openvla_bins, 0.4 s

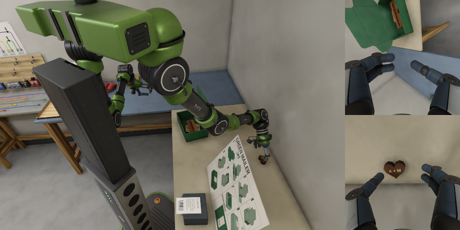R 516 215 1139, 22 74 63, -12 -62 77, 81, tips 0 -49 145, 12 48 147, -12 48 147. L -155 -150 1357, 80 44 42, -59 39 71, 30, tips 0 24 130, 12 -23 130, -12 -23 130. Base. Camera 992, -10 -77 -63

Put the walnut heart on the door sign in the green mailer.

134 154 132 131 126 131 164 128 128 128 128 128 128 128 128 128 128 128 128 128 128 128 61 128 128 128 128 128 128 128 128 128 128 128 128
